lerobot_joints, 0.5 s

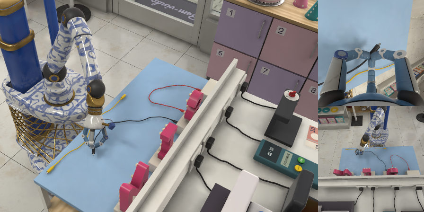R joints -39 19 -67 116 -6 30 104, 475 -242 44, 25 -48 -84, -57 -77 27, 2, tips 0 -11 132, 8 4 130, -6 6 133. Torso joints 305. Base. Camera 1065 -895 1225, -30 62 -72, 86 50 8
{"j1.pos": -38.5, "j2.pos": 18.5, "j3.pos": -66.6, "j4.pos": 116.5, "j5.pos": -6.5, "j6.pos": 29.9, "j7.pos": 104.3, "grip.pos": 2, "thumb_x.pos": 0.0, "thumb_y.pos": -10.6, "thumb_z.pos": 132.4, "index_x.pos": 7.6, "index_y.pos": 4.1, "index_z.pos": 129.7, "middle_x.pos": -6.4, "middle_y.pos": 5.6, "middle_z.pos": 133.2, "t1.pos": 304.6, "forward.pos": 0.0, "left.pos": 0.0, "turn_left.pos": 0.0}

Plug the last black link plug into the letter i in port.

{"j1.pos": -38.5, "j2.pos": 12.5, "j3.pos": -57.2, "j4.pos": 114.3, "j5.pos": -6.8, "j6.pos": 27.0, "j7.pos": 89.7, "grip.pos": 0, "thumb_x.pos": 0.0, "thumb_y.pos": -1.4, "thumb_z.pos": 127.0, "index_x.pos": 1.4, "index_y.pos": 0.6, "index_z.pos": 125.9, "middle_x.pos": 4.3, "middle_y.pos": -2.6, "middle_z.pos": 123.8, "t1.pos": 304.6, "forward.pos": 0.0, "left.pos": 0.0, "turn_left.pos": 0.0}
